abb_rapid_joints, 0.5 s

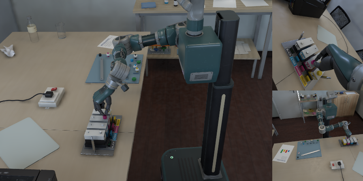R joints 77 11 -83 104 44 -85 69, 491 156 868, -1 -2 -100, 93 37 -2, 0, tips 15 38 124, 16 55 126, 6 43 74, -10 40 66, -21 39 59. Torso joints 603. Base. Camera 335 1285 1768, 0 -82 -57, -100 3 -5
MoveAbsJ [76.8,10.8,-83.1,104.3,44.1,-85.4,69.1], vmax, fine, tool0;
g_MoveTo 0.0;
Set_thumb [14.9,37.9,124.3];
Set_index [16.3,54.7,125.8];
Set_middle [5.9,43.3,73.7];
Set_ring [-9.6,39.9,65.7];
Set_little [-21.1,38.8,59.2];
Set_torso [603.2];
Set_base [0.0,0.0,0.0];

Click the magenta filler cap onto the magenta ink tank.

MoveAbsJ [75.3,10.9,-84.3,103.7,42.3,-84.1,69.2], vmax, fine, tool0;
Set_thumb [15.7,46.5,122.3];
Set_index [17.6,44.6,123.1];
Set_middle [5.9,43.3,71.2];
Set_ring [-9.6,40.9,63.7];
Set_little [-21.1,39.8,57.7];
